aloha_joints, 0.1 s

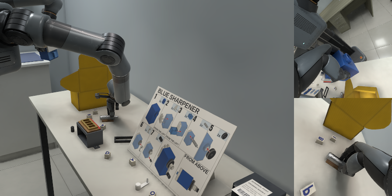R joints 50 68 -98 85 -37 7 111, 524 -240 26, -1 0 -100, 74 67 0, 18, tips 16 30 123, 25 64 125, 6 64 124, -13 41 60. L joints 78 58 -59 113 123 -104 -108, 442 104 355, 16 -8 -98, 98 -6 17, 51, tips 17 -15 124, 27 -82 125, 6 -82 125, -16 -82 121. Torso joints 768. Base. Camera -532 -1047 661, 81 46 -37, 50 -86 3
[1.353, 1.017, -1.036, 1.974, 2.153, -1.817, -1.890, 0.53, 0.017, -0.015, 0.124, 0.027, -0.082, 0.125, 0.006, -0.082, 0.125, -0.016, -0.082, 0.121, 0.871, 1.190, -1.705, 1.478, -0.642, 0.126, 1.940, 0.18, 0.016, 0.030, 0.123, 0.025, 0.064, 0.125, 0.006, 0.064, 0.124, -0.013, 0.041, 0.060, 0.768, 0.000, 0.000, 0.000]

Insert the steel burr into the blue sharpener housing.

[1.344, 1.047, -1.026, 2.002, 2.151, -1.763, -1.800, 0.38, 0.024, -0.070, 0.099, 0.025, -0.048, 0.116, 0.006, -0.063, 0.120, -0.020, -0.075, 0.120, 0.906, 1.218, -1.733, 1.517, -0.649, 0.115, 1.961, 0.03, 0.020, 0.056, 0.114, 0.024, 0.049, 0.120, 0.006, 0.051, 0.119, -0.013, 0.042, 0.057, 0.768, 0.000, 0.000, 0.000]
